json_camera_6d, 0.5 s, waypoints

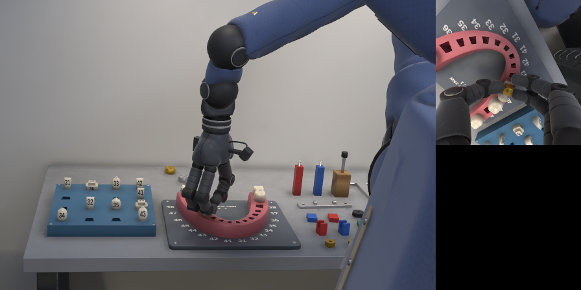R -18 138 1459, -8 95 30, -51 22 -83, 11, tips 0 -18 158, 15 14 159, -15 17 160. Base. Camera 1420, 7 -95 -30
{"arm": {"position": [-0.018, 0.138, 1.459], "rotation": [0.856, 0.216, -0.469, -0.510, 0.218, -0.832], "gripper": 0.011, "thumb": [0.000, -0.018, 0.158], "index": [0.015, 0.014, 0.159], "middle": [-0.015, 0.017, 0.160]}, "base": [0.000, 0.000, 0.000]}

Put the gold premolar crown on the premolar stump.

{"arm": {"position": [-0.017, 0.138, 1.458], "rotation": [0.856, 0.217, -0.469, -0.510, 0.218, -0.832], "gripper": 0.000, "thumb": [0.000, -0.016, 0.158], "index": [0.015, 0.014, 0.159], "middle": [-0.015, 0.014, 0.159]}, "base": [-0.001, 0.000, 0.000]}
